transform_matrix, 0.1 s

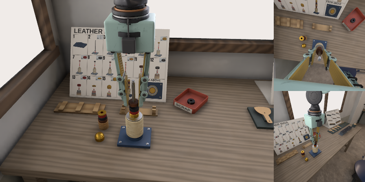R 655 692 173, 0 0 -100, -1 -100 0, 31. Camera 113 623 562, 83 9 -56, 10 -100 -2
matrix: 1.000 -0.005 -0.004 0.655 -0.005 -1.000 -0.004 0.692 -0.004 0.004 -1.000 0.173; gripper: 0.031

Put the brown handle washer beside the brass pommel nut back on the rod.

matrix: 1.000 -0.005 -0.001 0.654 -0.005 -1.000 0.001 0.692 -0.001 -0.001 -1.000 0.164; gripper: 0.000
